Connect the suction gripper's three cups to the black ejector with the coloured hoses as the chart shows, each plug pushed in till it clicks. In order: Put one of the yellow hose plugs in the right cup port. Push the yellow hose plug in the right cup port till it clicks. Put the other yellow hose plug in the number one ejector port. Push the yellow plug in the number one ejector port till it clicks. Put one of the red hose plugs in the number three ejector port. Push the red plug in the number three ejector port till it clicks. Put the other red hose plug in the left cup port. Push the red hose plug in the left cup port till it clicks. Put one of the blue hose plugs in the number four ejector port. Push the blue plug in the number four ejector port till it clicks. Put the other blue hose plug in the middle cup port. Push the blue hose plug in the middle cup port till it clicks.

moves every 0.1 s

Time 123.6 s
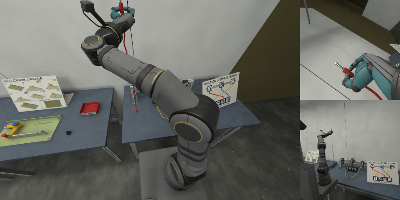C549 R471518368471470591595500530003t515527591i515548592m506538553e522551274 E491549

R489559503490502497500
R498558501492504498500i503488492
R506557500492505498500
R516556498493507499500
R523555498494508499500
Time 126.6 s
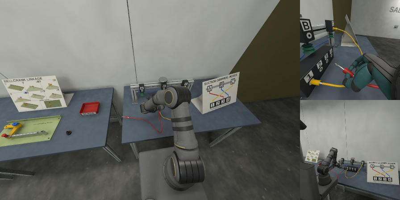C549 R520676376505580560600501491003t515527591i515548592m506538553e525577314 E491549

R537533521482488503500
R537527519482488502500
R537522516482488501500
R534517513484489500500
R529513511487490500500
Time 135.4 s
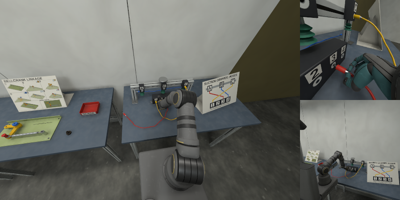C549 R539690395488584553598502519000t515530590i517546592m506536557e537589320 E491549

R499499507t500503499m500500498
R499500508i501497499m500501499
R498500509t501502499i500498499m500501501
R498500511500500500500m500500502
R498500513t502503499i501497499
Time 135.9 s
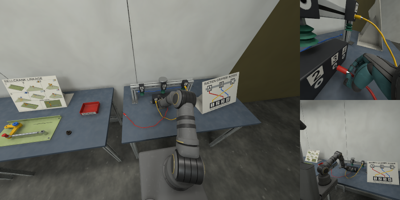C549 R539690397488584553598502518000t513529590i516546591m506537556e537590321 E491549

R497500514t502505499i501495499
R497500514t502508497i501492497m500500499
R498500511t502510496i501491496m500500498
R498500509t502509496i501492496
Rt502507497i501493497m500500498
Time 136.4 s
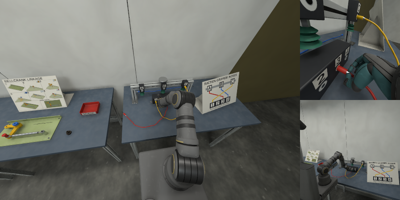C549 R539690400488584553598502518000t513529590i516546591m506537555e536591322 E491549

Rt502506498i501494498m500501498
Ri501495498
hold
Rt502505498
R499500506
R499500502t502506498
R500500499t502507497i501494497
R500500496
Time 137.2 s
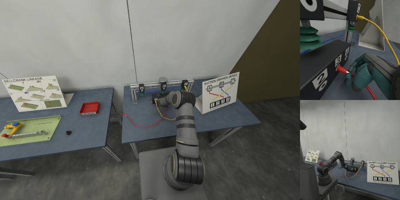C549 R539690399488584554598502518000t514529590i516546591m506538553e537590321 E491549

Rt502506498
Rt501505498i501495498
Ri501496498
Rt500503499i501497499m500500501
Rt500502499m500500502
Ri500498499m500499502
Rt500499500i500501500m500499503
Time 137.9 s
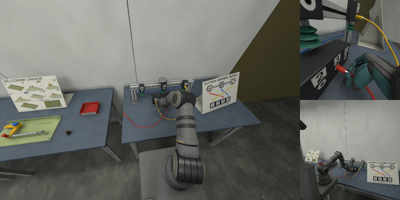C549 R539690398488584553598502518000t515530590i516546592m506537555e537590321 E491549

Rt499494500i498508500m500500505
Rt499491500i498512500m499500505
Ri498511500m499500505
Rm500499503
Rt500498500m500500502
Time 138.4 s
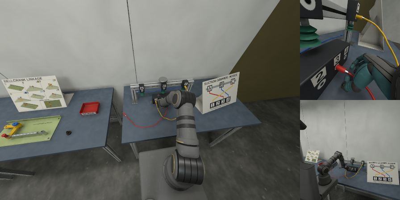C549 R539690398488584553598502519014t514521590i514559592m505536562e537590321 E491549

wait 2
R501498499
R500496497
R498493495500499500500
R493490492
R485488488500497500500
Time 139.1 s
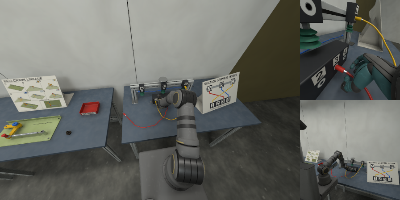C549 R538688396488584553598502519015t514520590i514559592m505537562e536587319 E491549

R477487484500495500500
R466488481500493500500
R457489479500492500500e489486493
R449491477500490500500e486489494
R445493477500489500500e484492495
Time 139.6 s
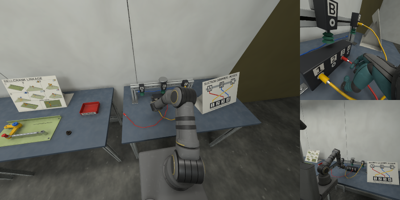C549 R521682387482584552595502530015t514520590i514559592m505537562e532581316 E491549

R443494477500489500500
R442495476500489500500
R442494476501489500500
R443494477501489500500
R442494477500489500500
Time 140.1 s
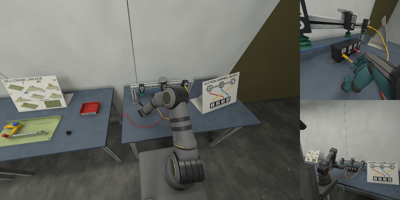C549 R494680377473583549589501546015t514520590i514559592m505537562e522578314 E491549

R442495477500488500500
R442495477500488500500
R443495477500489500500
R445497479501490500500e479509498
R448501481501490500500
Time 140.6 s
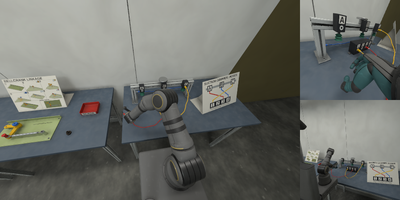C549 R467678366466583544579501561015t514520590i514559592m505537562e512580312 E491549

R454508486500491500500
R460514491500492500500
R470519496500495500500
R479520500500497500500
R488518503
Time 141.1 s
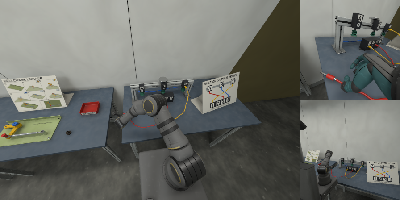C549 R450684362462583540572500569015t514520590i514559592m505537562e502589313 E491549

R494514503500499501500
R498509503
hold
hold
hold
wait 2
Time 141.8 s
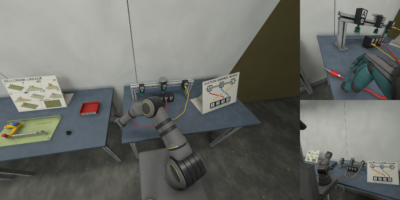C549 R448688363461583540572500570015t514520590i514559592m505537562e501593313 E491549

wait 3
R498503505
R494508510500499500500
R488514516501498500500
R485518518501497500500
R486519516
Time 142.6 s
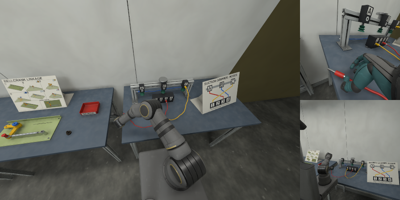C549 R444693368460583539570500571015t514520590i514559592m505537562e498599314 E491549

R490518512
R494514508
R496509504
R499504502
hold
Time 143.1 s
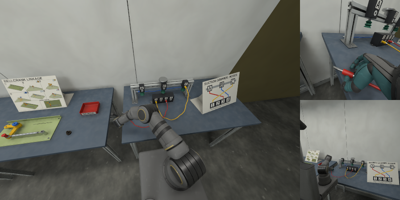C549 R440698371460583539570499572014t514520590i514559591m505537562e495606314 E491549

hold
Rt500505500i500495500
hold
hold
Rt499498500i500495500
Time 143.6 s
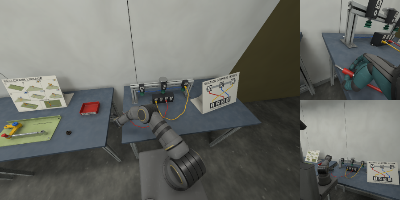C549 R440698372460583539569500572009t515523590i515554591m505537562e495607314 E491549

hold
Ri500495500
Ri500495500
Ri500495500
Ri501495500
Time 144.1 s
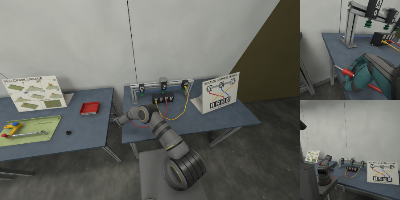C549 R440698372460583539569500572008t515522590i515548592m505537562e495607314 E491549

Ri501495500
Rt499501500i500498499
Rt500506498i501495496m500500498
Rt501511497i502492494m500500497
Rt501511496i502491494
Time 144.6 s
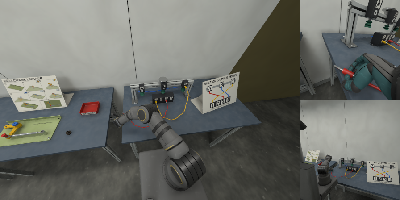C549 R440699371460583539569500572004t515524590i516545591m505537561e495607314 E491549

Rt500511495i502488493m500500497
Rt500511495
Rm500500497
Ri502487492
hold
